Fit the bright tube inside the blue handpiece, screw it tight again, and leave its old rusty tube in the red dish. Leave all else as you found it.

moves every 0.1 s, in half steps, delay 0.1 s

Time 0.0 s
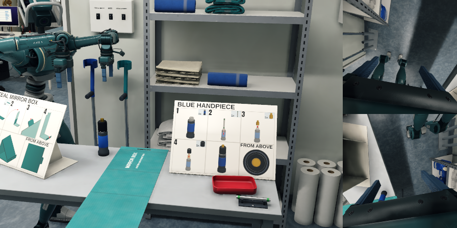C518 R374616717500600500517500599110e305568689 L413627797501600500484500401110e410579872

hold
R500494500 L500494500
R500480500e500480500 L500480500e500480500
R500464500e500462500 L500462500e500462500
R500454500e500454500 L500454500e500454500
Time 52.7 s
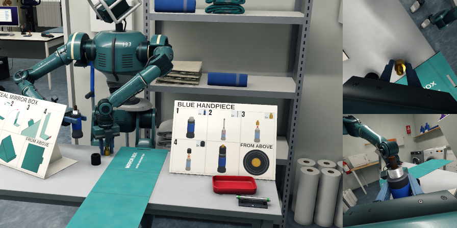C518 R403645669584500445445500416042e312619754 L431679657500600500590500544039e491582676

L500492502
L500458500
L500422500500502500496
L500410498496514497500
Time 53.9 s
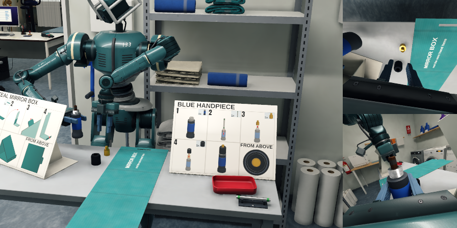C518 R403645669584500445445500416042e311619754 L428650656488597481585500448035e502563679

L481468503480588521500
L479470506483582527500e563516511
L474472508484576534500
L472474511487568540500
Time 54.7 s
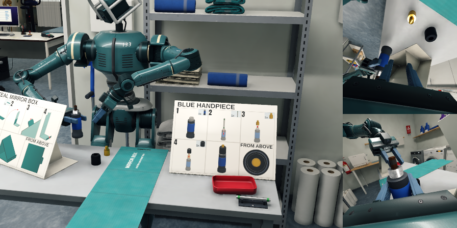C518 R403645669584500445445500416042e311619754 L418638659433574501500501400035e524580683

L463478524509540561500
L463478526515536562500
L463476526518536560500
L469476523519532554500
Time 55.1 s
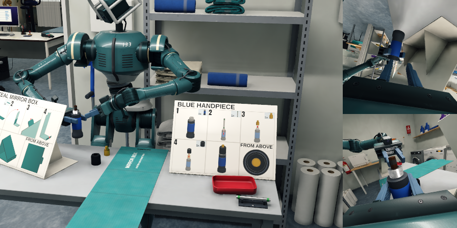C518 R403645669584500445445500416042e311619754 L410634664412539528470501405035e523605686

L476478520519526544500
L483486513515518531500
L490492508509512520500
L495496507504506509500
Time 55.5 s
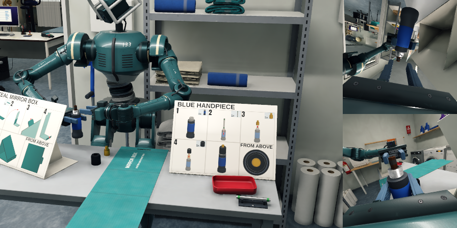C518 R403645669584500445445500416042e311619754 L405629667412506548452500412035e512619688

L497498504503502505500
L498500502502502502500
hold
hold
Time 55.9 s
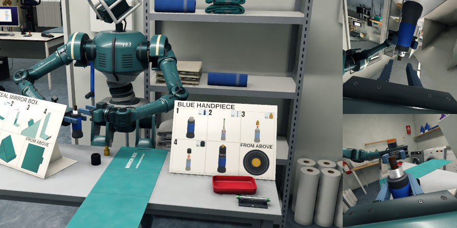C518 R403645669584500445445500416042e311619754 L404629668414500551449500414035e509621688

hold
L484500511500500500494
L467500523
L463500526
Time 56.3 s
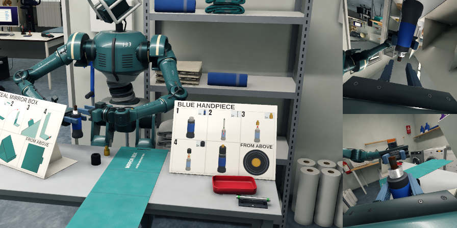C518 R403645669584500445445500416042e311619754 L401629670414500551449500414029e507622688

L466500522
L468500521
L472500517
L484500509
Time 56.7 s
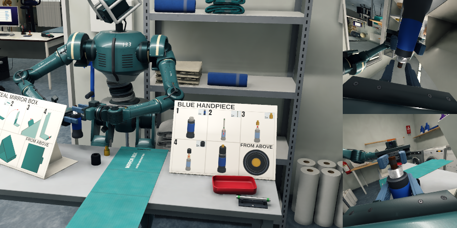C518 R403645669584500445445500416042e311619754 L395629674414500551449500414029e505623688

hold
hold
L500500500500500500470
hold
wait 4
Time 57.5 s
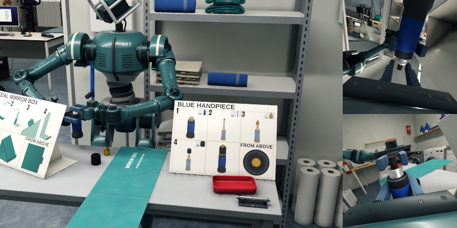C518 R403645669584500445445500416042e311619754 L393629675414500551449500414029e503623688

hold
hold
hold
hold
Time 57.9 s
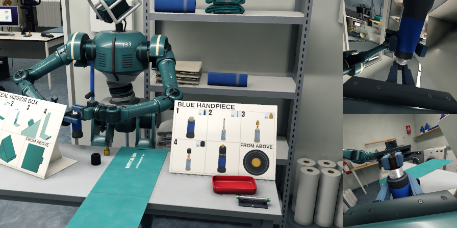C518 R403645669584500445445500416042e311619754 L393629675414500551449500414011e503623688

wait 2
L500482500
L500462500e510478490
L500444500
L500436502
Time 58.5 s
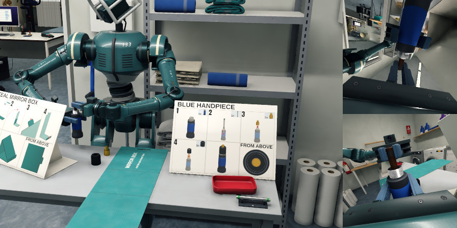C518 R403645669584500445445500416042e311619754 L393622675414500551449500414011e505619687

L500428500
L500424500
L500424500
L504428499
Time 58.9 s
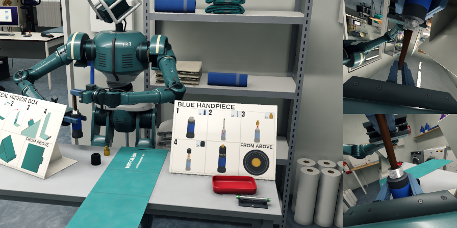C518 R403645669584500445445500416042e311619754 L393607675414500551449500414011e506613684

L527444485
L554462471500500498500
L577482465494502491500e549464501
L586498473485508479500e551448499
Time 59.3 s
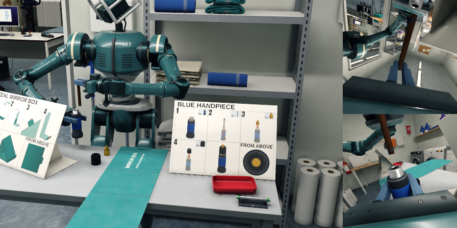C518 R403645669584500445445500416042e311619754 L401599671414502551449500414011e510608683

L586508487476512463500e547430496
L583512501468516452500e541418497
L582514509463518447500
L584514509459518446500
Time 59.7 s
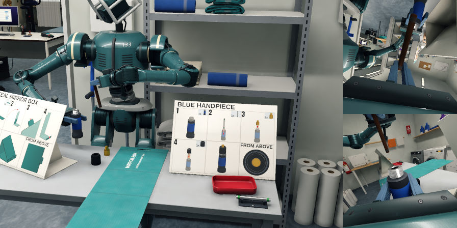C518 R403645669584500445445500416042e311619754 L421601669426540554441500420011e522590683

L586514505457518447500
L587512503456518449500
L587512503456518449500
L587510501454518451500e520438516
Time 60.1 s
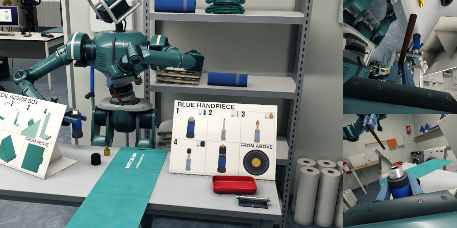C518 R403645669584500445445500416042e311619754 L437603669450574545432499426011e526580684

L587508499452518453500
L587506499449518454500
L588504498449518456500
L582502496452516461500
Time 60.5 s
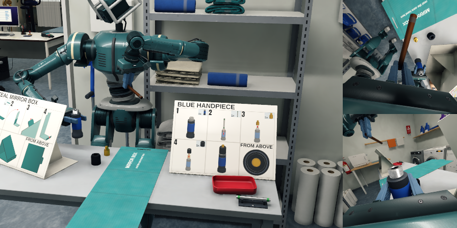C518 R403645669584500445445500416042e311619754 L458605669488598513422499437011e533567690

L551500497470510474500
hold
L500500498498500498500
hold
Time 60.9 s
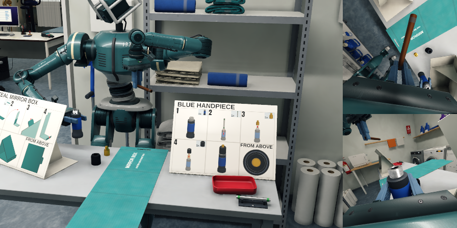C518 R403645669584500445445500416042e312619754 L464605669500600500420500440011e535565692

hold
hold
hold
B500501498
B500505493
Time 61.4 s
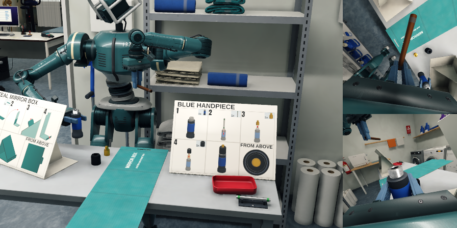C518 R403645669584500445445500416042e312619754 L464605669500600500420500440011e535565692

B499510486
B499516478
B498522471
B498527464
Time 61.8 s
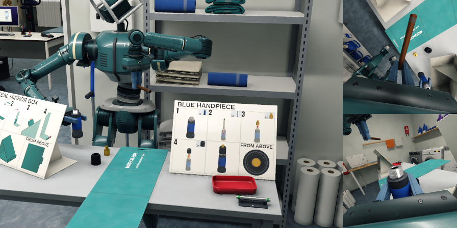C518 R403645670582500442442500418042e315619758 L464605667500600500418500443011e535565688

B498530459
B499533454
B499536451
B498537449
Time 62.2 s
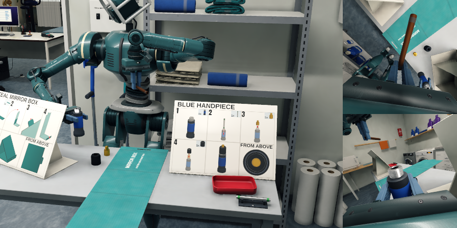C518 R403645674573500432432500427042e330619775 L463605663500600500411500455011e537565671

B498537449
B498536450
B499536451
B499534453
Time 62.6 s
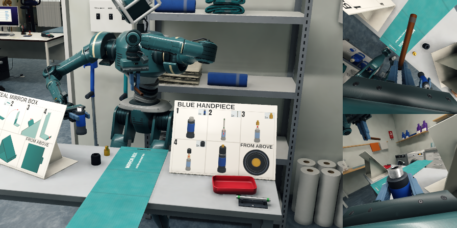C518 R404645678563500423423500437042e342619786 L463605659500600500406500467011e537565659

B499531458
B498526464
B498522470
B499517476
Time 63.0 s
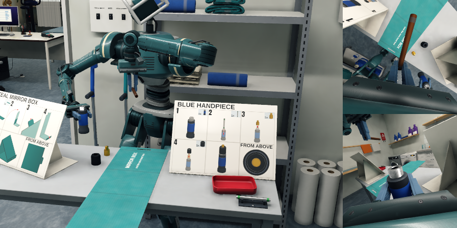C518 R406645681552500415415500448042e360619797 L461605654500600500402500480011e534565644

B499512483
B499506492
hold
B499502500
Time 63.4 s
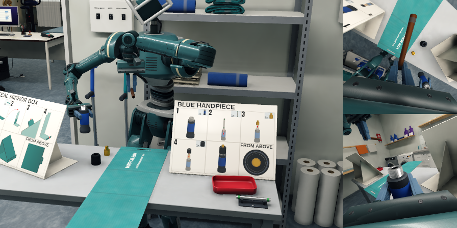C518 R406645682548500413413500452042e364619800 L460605653500600500401500485011e533565640

B498504499
B496507499
B494510499
B492513498
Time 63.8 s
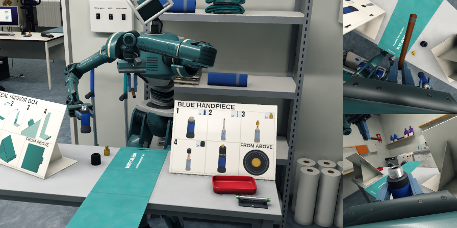C518 R408645682548500412412500452042e366619799 L461605653500600500401500485011e535565640

B491515497
B491516497
B489518497
B488521497
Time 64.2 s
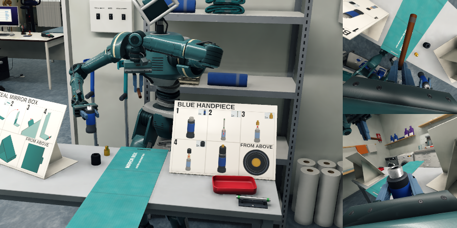C518 R415645682548500412412500452042e376619800 L469605652500600500401500485011e543565639

B487523497
B486525497
B484526496
B483528495
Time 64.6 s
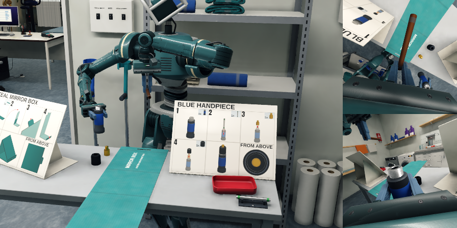C518 R424645681547500412412500453042e385619799 L478605651500600500401500486011e551565638

B482530495
B481532496
B480534495
B480535495
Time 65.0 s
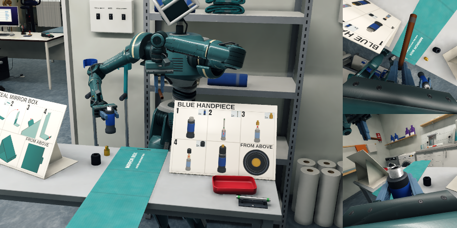C518 R438645681546500411411500454042e400619799 L491605650500600500401500488011e564565635

B479536495
B478537495
B477538494
B477539494
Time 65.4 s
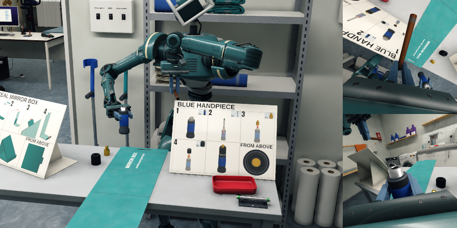C518 R454645680544500410410500456042e418619799 L507605648500600500401500489011e579565632

B477540494
B476541494
B476541494
B476541494
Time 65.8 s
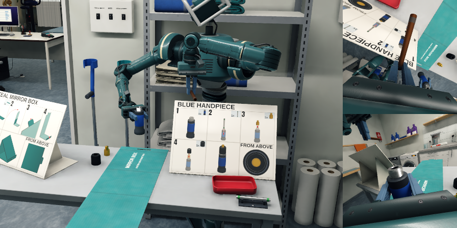C518 R475645678543500410410500457042e443619798 L526605645500600500400500491011e601565628

B476542494
B475542493
B475542493
B476541494
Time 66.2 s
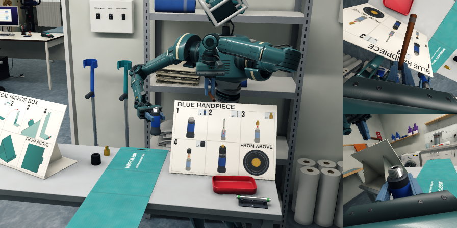C518 R491645676541500409409500459042e459619797 L542605643500600500400500493011e614565625

B476541494
L500500500 B476541494
B476540494
B477539494
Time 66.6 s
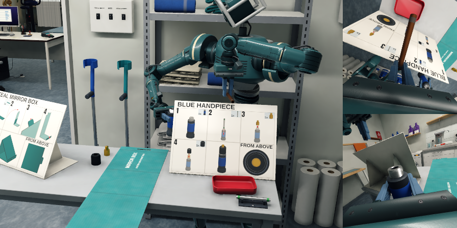C518 R510645674539500408408500461042e480619795 L560605640500600500400500495011e632565620

B478538494
B478537495
B479536495
B479536495
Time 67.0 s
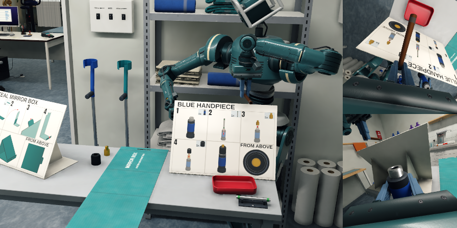C518 R529645672538500407407500462042e504619793 L579605636500600500400500496011e652565615

B480534495
B481532495
B482531495
B483529496
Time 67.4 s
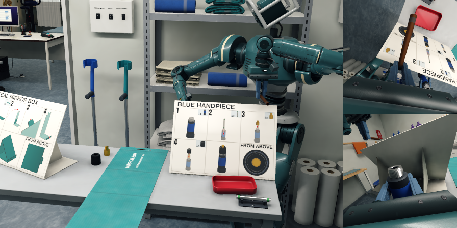C518 R544645669536500407407500464042e520619791 L594605633500600500400500498011e666565611

B484527496
B485525496
B486523496
B488521497
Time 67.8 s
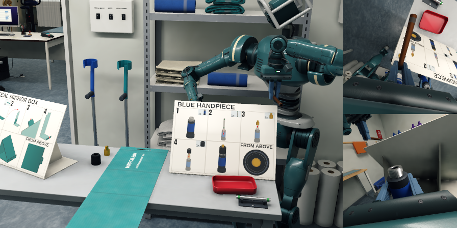C518 R555645668535500406406500465042e531619790 L604605631500600500400500499011e675565608

B489519497
B490517498
B491515498
B493512498
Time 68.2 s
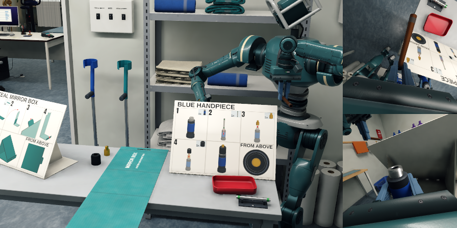C518 R565645666535500406406500465042e542619788 L613605629500600500400500500011e685565605

B494510498
B495508499
B497506499
hold
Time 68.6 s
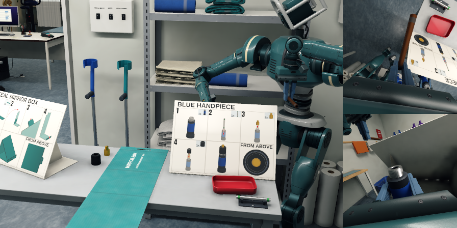C518 R569645665534500406406500466042e546619788 L617605628500600500400500500011e687565604

B499501499
B498503497
B497507492
B497512487
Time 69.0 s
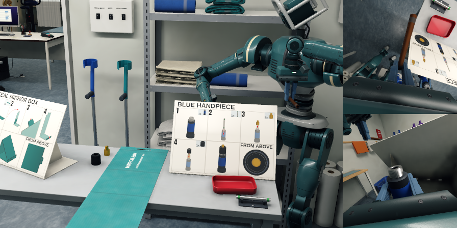C518 R569645665533500406406500467042e548619788 L618605628500600500400500501011e688565603

B496516482
B494519478
B493522474
B492526471
